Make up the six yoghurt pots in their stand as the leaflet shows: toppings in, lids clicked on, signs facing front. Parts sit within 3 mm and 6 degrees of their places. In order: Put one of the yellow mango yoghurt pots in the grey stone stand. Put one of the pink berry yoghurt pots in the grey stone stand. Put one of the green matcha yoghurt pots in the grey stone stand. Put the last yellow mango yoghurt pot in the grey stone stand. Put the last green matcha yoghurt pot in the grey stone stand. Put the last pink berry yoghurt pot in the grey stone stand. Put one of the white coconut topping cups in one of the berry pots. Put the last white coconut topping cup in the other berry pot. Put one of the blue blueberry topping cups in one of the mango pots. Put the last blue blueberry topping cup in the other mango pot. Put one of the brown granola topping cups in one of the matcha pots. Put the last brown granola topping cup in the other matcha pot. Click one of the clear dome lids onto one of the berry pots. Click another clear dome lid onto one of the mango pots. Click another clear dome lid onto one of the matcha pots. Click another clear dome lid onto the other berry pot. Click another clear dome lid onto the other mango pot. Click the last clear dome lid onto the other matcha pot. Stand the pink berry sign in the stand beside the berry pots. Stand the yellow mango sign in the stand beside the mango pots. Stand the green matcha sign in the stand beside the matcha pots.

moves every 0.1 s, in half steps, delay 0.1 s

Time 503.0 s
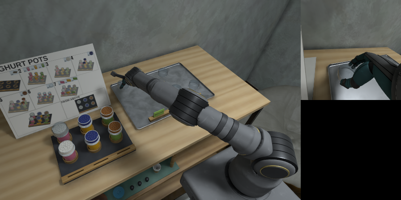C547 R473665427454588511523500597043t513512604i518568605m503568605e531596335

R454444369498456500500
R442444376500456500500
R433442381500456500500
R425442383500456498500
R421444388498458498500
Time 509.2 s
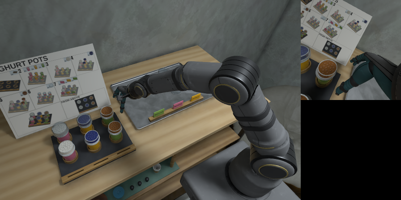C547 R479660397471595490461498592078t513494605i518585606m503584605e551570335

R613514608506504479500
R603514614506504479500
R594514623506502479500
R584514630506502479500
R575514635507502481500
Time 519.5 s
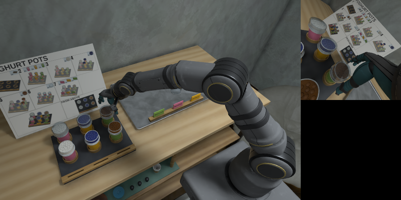C547 R466658390496600500423497564079t513493604i519586605m503585605e548574337

R596502595500528498500t500501500
R610512598500528498500
R615514591500530498500
R619514585500530498500
R621514581500530498500
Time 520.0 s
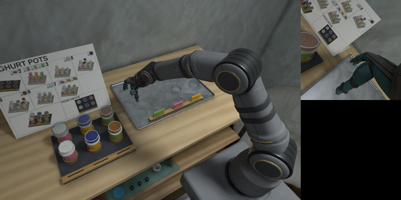C547 R491659411498600501440498580078t513494604i518584606m504584605e555571342

R624516579500530498500
R626516577500530498500
R628516574498530498500
R626516573498530498500
R626516571500528498500
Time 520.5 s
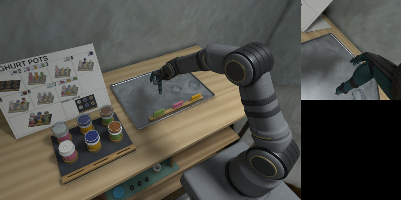C547 R520663429499600500461499592078t513494604i518584606m504584605e563571349

R620518567500528498500
R605528558500524498500
R584536548500520498500
R550540528
R521538512
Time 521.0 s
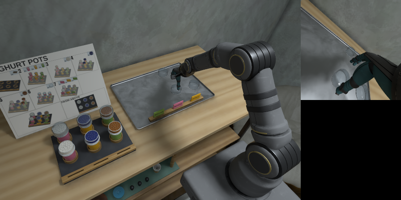C547 R543670441500600500478500598078t513494604i518584606m504584605e568575357

R504526502
hold
hold
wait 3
R498500500
hold
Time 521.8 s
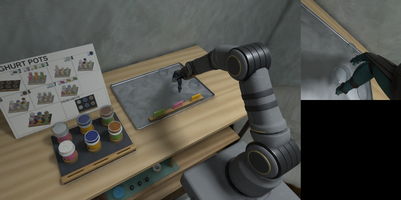C547 R543674441500600500478500598078t513494604i518584606m504584605e567576358

hold
hold
R502512500
R502526502
R502534502
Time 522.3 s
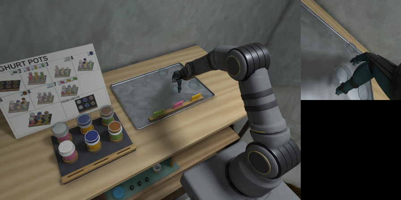C547 R543676441500600500478500598078t513494604i518584606m504584605e567577359

R500530502
R500520500
R500508500500502502500
hold
hold
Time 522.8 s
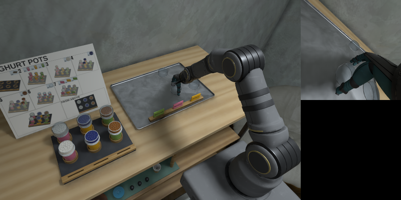C547 R543680441500600500479500598078t513494604i518584606m504584605e566579361

Rt500504500i500498500m500498500
Rt500509500i500492500m500492500
Rt500512500i500489500m500489500
R500500500500502500500t500512500i500490500m500489500
Rt500512500i500490500m500488500
Rt500503500i500498500m500488500
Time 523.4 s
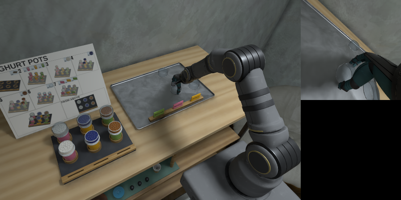C547 R543680441499600500479500598056t513505605i518574606m504574606e566579361

Rt500507500m500499500
R500496500500502500500t500519499i499493500m500498499
R498482498t501530495i499485498m500495498
R494464494500500500500t501528495i499483498m500491498
R476442480500494500500t502527494i500481497m500488498
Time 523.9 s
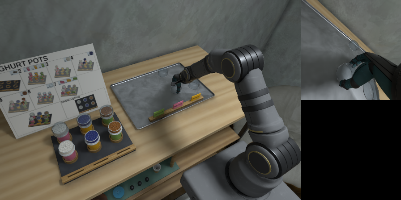C547 R542678441500600500480500598049t513510605i518572606m503572605e565578359

R457432461500486500500t502526494i500481497
R429434435498480500500
R409444419498474498500
R397458408498472498500
R392466404500470500500
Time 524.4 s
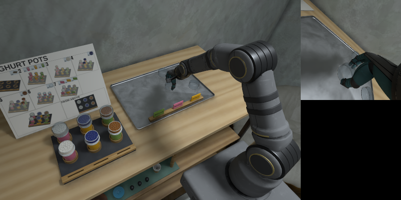C547 R528664428500600500467500594043t513513604i518569605m503569605e563569346

R390472402500470500500
R390472402500468500500
R390474402498468500500
R392474402498470500500
R392472402498470500500
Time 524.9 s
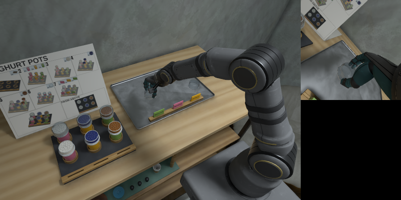C547 R502658405500600500445500583043t513513604i518569605m503569605e559565335

R390472402500470500500
R390472402500468502500
R390474402500468502500
R392472404500470500500
R392472404500470500500
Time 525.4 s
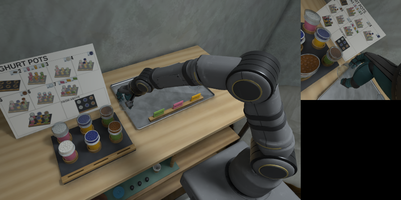C547 R476651382500600500426500567043t513513604i518569605m503569605e554566328

R392472404498470500500
R392474402498470502500
R392474402498470502500
R392474404500470502500
R394478406500470502500
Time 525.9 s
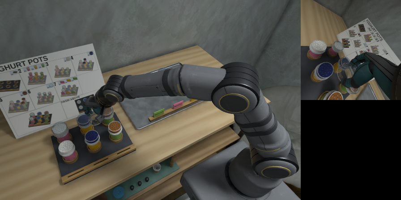C547 R453646361500600500413500549043t513513604i518569605m503569605e546571326

R401486411500470502500
R420514428500476502500
R444540450498484502500
R470552474498492502500
R489546491
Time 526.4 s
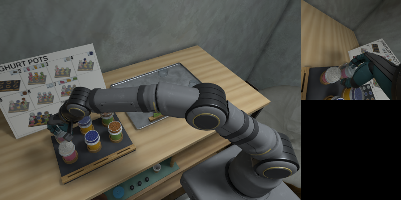C547 R431648342501600500404501529043t513513604i518569605m503569605e533587324

R500528500
hold
hold
hold
hold
hold
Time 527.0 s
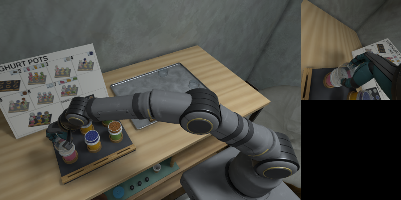C547 R430653341500600500404500529043t513513604i518569605m503569605e532588324

hold
R502498502
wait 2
R504512500502498502500
R506526500504498504500
R506536500
R504538500
R502536500
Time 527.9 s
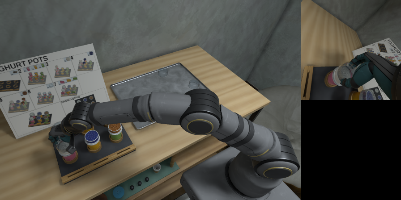C547 R431657341498600502404497528044t513512604i518569605m503569605e532588323

R504544500
R502542502
R502532502
R502524502
hold
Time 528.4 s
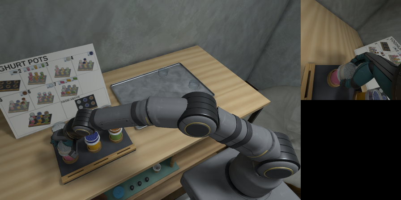C547 R431663340497600502404496528048t513510604i519570605m503571605e531590323

R504502504
R506488504
R504476504
R502466502
R502472502
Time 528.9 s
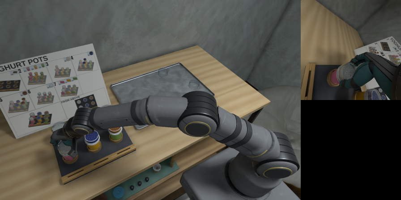C547 R431661341498600502404498528050t513508604i519571605m502572605e531589323

R502486502
Rt502530494i498482498m502488498
hold
hold
hold
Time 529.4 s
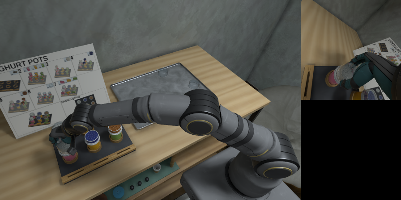C547 R431658341498600501404498528051t513508604i519571605m503572605e532588324

hold
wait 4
R502486500
R502476500
R502468500
R500470502
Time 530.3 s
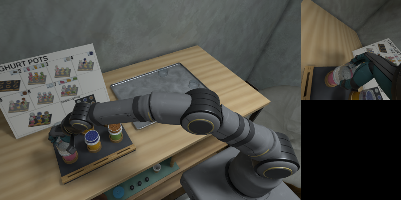C547 R431655341498600502404498528051t513508604i519571605m503572605e533587323

R500480502
hold
hold
hold
R500510500500500498500
R498522498498500496500
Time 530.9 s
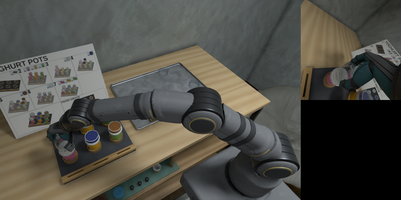C547 R431653341498600501404498528051t513508604i519571605m503572605e533586323

R498534498498500494500
R498538500
R500538502
R500532502
R502530502
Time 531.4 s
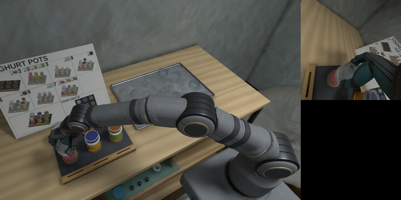C547 R430662340501600500404501528051t513508604i519571605m503572605e530591324

R502526500
R502526500
R502532502
R502532502
R504526502
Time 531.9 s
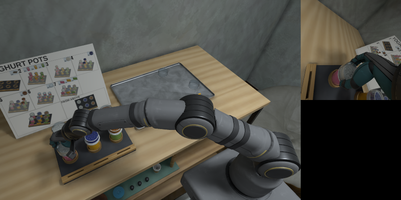C547 R430664340499600501404499528050t513508604i519571605m503572605e529593324

R504510502
R504494502
R504480502
R504470502
R502472500
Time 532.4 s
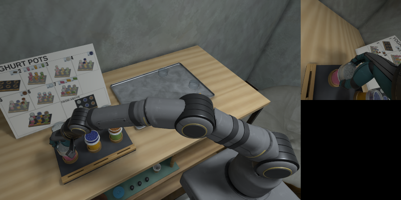C547 R430662340501600501404501528051t513508604i519571605m503572605e530592324

hold
R502494502
R502496502
hold
hold
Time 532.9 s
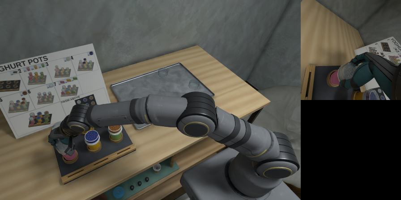C547 R430660340501600500404501528051t513508604i519571605m503572605e531590324

R502508502
R502518502
R502520502
R502518500
R502508500
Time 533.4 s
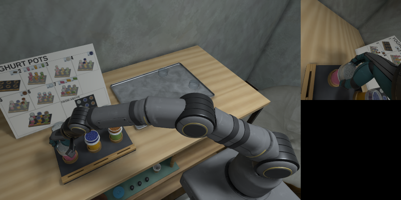C547 R430663340501600500404501528051t513508605i519571605m503573605e530592324

hold
hold
R502500502500502498500t501523497i499486499m500491499
Rt500508500i500495500m500497500
Rt500499500i500501500m500501500
R502500500500502500500t500499500i500501500
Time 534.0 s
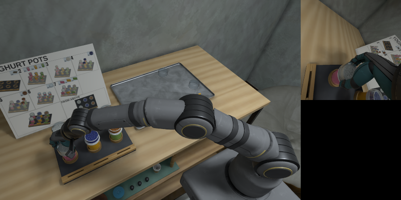C547 R430663340501600501404501529053t513507605i519572605m503573605e530592324

Rt500499500i500502500m500502500
R502498502t500498500i500502500m500502500
R504482504500502500500t500494499i499506500m500506500
R507462508t500489499i499510500m500510500
R514436525498508500500t500489500i499510500m500511500
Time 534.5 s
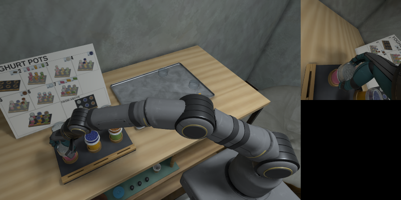C547 R431661340501600501405501530066t513501604i519579606m503580605e530590323

R526422550494518502500t500493500i499505500m501506500
R547432585492530505500m501501500
R563456612490540505500
R572484629488546505500
R575500635488548507500
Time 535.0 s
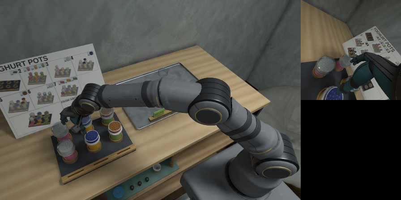C547 R441649360497600495415501553078t513494604i518584606m504585606e538580328

R577510637490548507500
R577512637491548509500
R579514634491548509500
R580512632493548511500
R584512630495548510500
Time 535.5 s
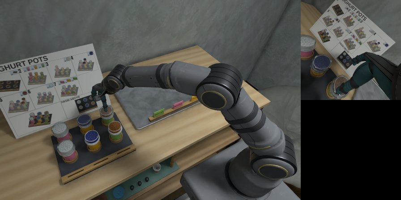C547 R459651391487599489441501581078t513494604i518584606m504585606e544577336

R584512628495548510500
R588514626495548510500
R590514625495548512500
R594514623497548512500
R595512619499548512500
